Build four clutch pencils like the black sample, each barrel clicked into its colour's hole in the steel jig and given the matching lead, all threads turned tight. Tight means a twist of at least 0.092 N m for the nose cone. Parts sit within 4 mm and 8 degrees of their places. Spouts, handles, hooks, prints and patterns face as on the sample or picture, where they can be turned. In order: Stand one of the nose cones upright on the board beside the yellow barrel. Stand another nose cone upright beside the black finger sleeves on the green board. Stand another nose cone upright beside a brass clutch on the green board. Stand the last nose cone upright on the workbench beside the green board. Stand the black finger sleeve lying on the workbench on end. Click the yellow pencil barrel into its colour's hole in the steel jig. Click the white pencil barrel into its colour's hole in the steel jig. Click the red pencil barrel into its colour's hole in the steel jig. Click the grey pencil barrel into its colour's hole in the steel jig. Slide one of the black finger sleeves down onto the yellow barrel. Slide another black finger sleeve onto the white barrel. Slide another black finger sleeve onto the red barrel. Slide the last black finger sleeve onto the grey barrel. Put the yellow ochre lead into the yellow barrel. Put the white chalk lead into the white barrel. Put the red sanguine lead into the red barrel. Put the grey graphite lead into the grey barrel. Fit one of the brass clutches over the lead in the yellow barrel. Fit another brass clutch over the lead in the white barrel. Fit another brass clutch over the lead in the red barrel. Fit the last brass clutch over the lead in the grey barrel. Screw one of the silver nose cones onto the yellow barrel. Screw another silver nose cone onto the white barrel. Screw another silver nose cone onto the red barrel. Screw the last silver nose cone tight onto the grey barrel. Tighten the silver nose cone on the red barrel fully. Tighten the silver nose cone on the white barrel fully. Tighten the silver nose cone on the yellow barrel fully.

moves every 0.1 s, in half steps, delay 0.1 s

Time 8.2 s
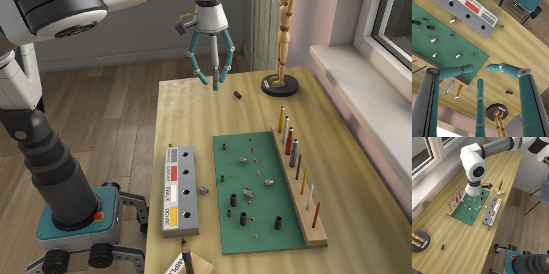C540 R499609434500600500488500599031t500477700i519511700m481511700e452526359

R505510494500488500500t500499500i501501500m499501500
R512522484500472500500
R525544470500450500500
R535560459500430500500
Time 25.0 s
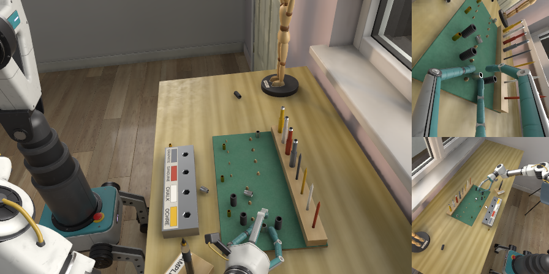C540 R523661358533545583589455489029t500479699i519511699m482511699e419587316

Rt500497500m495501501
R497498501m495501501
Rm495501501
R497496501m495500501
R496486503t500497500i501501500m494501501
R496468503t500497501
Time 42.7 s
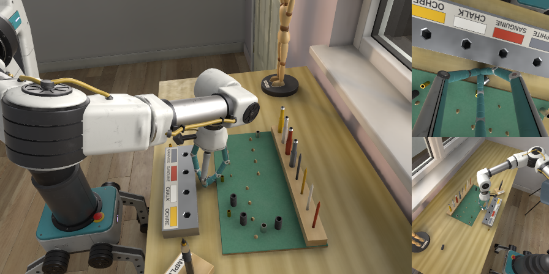C540 R489663396484599498517504598000t500495700i505503700m495503700e446560335

R498498523505474503500
R499498521505476503500
R500498522504476502500
R500498522504476502500
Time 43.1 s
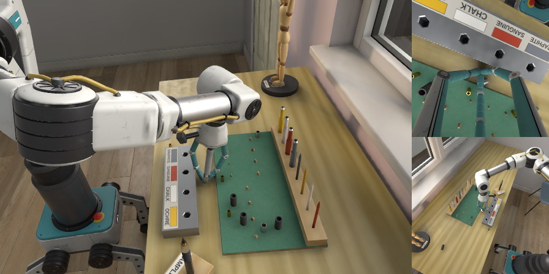C540 R489664399482598499503502600000t500495699i505503700m495503700e448561337

R499498521503478504500
R498498514504484502500
Rm506497498
hold
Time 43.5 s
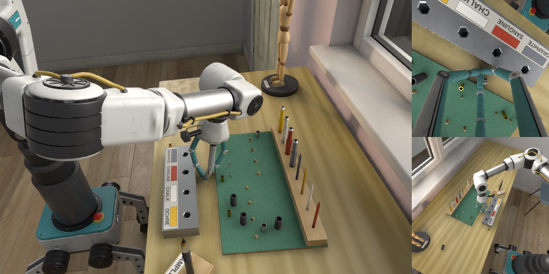C540 R489663402481598498491500600000t500495700i505503700m495503699e449561339

hold
Rt500504498
hold
R499496502
R499492502
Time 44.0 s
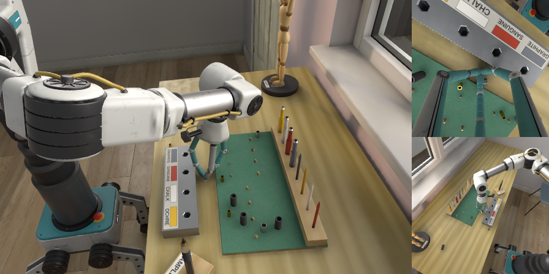C540 R489663402481598499490499600000t500494699i505503700m495503700e449561339

R499480502
R498464504500498500500
R506456510504480502500
R520460523508450502500e513488519
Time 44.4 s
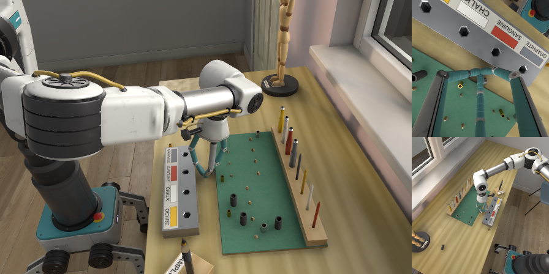C540 R489660402481598499490499599000t500495699i505503700m495503700e449560339

R528478529513432502500t500502499i496498498m504498498e521496530
R526498528513434502500t500494500i503502499m496503499
R517510519509452500500t500485500i512507500m488508500
Rt500483500i514508500m486509500
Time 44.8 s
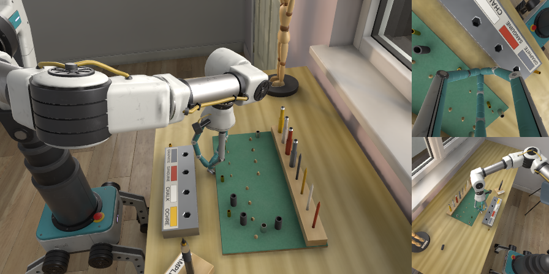C540 R494657406480598498457493590003t500491699i506504699m494504699e452560343

hold
Rt500496500
hold
R499498502
